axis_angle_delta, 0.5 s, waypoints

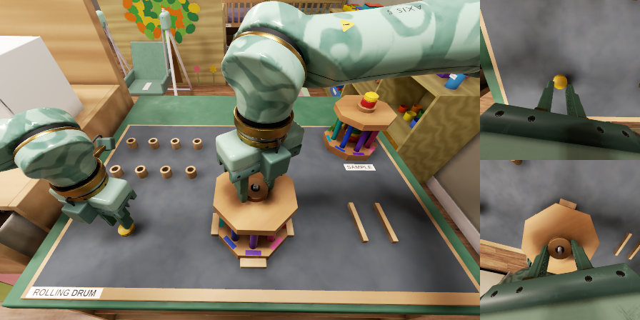R 406 -27 151, 1 1 -100, 49 -87 0, 42. L 398 242 52, 1 0 -100, -22 -98 0, 24. Base. Head 0 46. Camera 196 0 441, 69 0 -73, 0 -100 0

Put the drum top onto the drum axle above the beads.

right position: 0.0 0.0 -0.5; rotation: 0.23 -0.72 0.66 0.1; gripper: 3.2
base: 0.0 0.0 0.0
